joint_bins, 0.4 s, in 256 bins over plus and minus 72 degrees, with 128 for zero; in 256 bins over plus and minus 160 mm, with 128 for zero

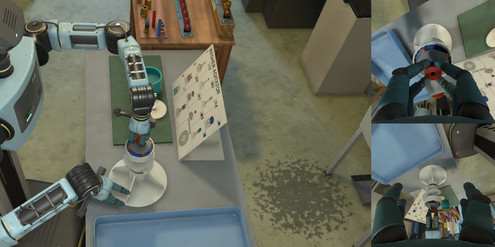R joints 87 80 -71 121 111 -83 -122, 408 -235 341, 11 41 -91, -97 26 0, 112, tips 19 -66 131, 19 66 131, -19 66 131, -19 -66 131. L joints 95 15 -86 85 93 -95 -29, 476 3 290, 1 0 -100, 15 99 1, 6, tips 18 10 131, 19 -13 131, -19 -12 130, -19 12 131. Torso joints 748. Base. Camera 589 -855 1516, 2 62 -79, 99 12 12

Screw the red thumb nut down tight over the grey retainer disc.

128 128 128 128 128 128 128 255 128 128 128 128 128 128 128 128 128 128 128 128 127 128 129 128 127 127 48 13 128 129 128 127 128 128 128 128 128 128 130 129 128 128 128 128
